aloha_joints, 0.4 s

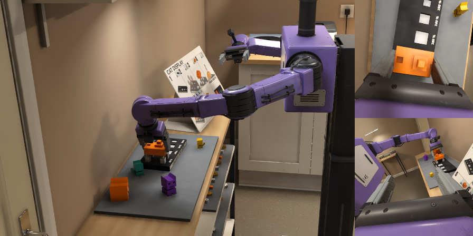R joints 133 127 45 136 126 78 -87, 326 -219 273, 15 99 -7, 97 -16 -19, 94. L joints 86 48 82 69 94 88 -110, 587 251 85, -7 -46 -88, -99 15 0, 78. Torso joints 789. Base. Camera 260 1917 893, 13 -91 -38, -99 -13 -4
[1.497, 0.832, 1.435, 1.206, 1.636, 1.543, -1.916, 0.83, 2.319, 2.212, 0.790, 2.368, 2.191, 1.366, -1.516, 1.00, 0.789, 0.000, 0.000, 0.000]

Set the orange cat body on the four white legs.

[1.483, 0.823, 1.433, 1.193, 1.640, 1.533, -1.929, 0.70, 2.319, 2.212, 0.790, 2.368, 2.191, 1.366, -1.516, 1.00, 0.789, 0.000, 0.000, 0.000]
